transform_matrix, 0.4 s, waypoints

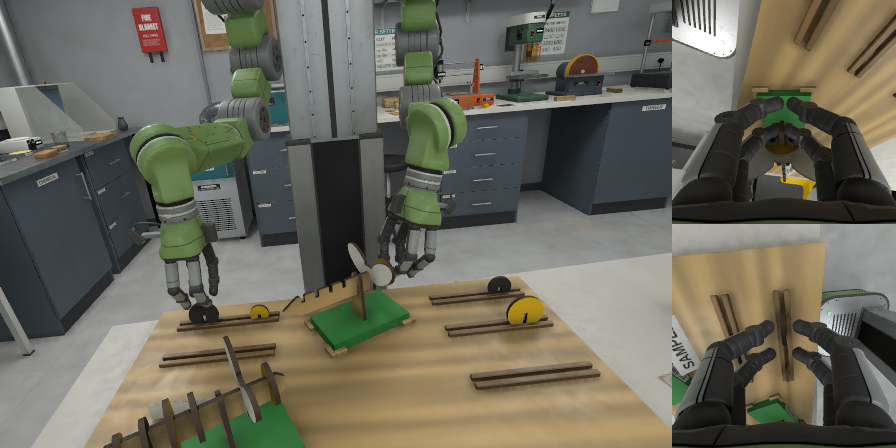R 415 -290 81, 0 0 -100, -100 6 0, 19, tips 19 -18 147, 18 18 147, -18 18 147, -18 -18 146. L 421 70 96, 12 -27 -95, 92 39 0, 2, tips 18 10 144, 18 -8 145, -18 -11 146, -18 7 147. Base. Camera 1011 -63 442, -92 4 -39, 7 99 -8
right matrix: -0.058 -0.998 0.000 0.415 -0.998 0.058 0.005 -0.290 -0.005 0.001 -1.000 0.081; gripper: 0.019; thumb: 0.019 -0.018 0.147; index: 0.018 0.018 0.147; middle: -0.018 0.018 0.147; ring: -0.018 -0.018 0.146
left matrix: -0.370 0.922 0.115 0.421 0.880 0.387 -0.275 0.070 -0.298 0.000 -0.955 0.096; gripper: 0.002; thumb: 0.018 0.010 0.144; index: 0.018 -0.008 0.145; middle: -0.018 -0.011 0.146; ring: -0.018 0.007 0.147
base: 0.000 0.000 0.000

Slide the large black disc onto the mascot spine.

right matrix: -0.009 -1.000 0.001 0.416 -1.000 0.009 -0.005 -0.292 0.005 -0.001 -1.000 0.060; ring: -0.018 -0.018 0.147
left matrix: -0.370 0.922 0.115 0.421 0.880 0.387 -0.274 0.070 -0.297 -0.001 -0.955 0.095; gripper: 0.000; thumb: 0.018 -0.009 0.135; index: 0.018 0.017 0.130; middle: -0.018 0.020 0.128; ring: -0.018 -0.023 0.127
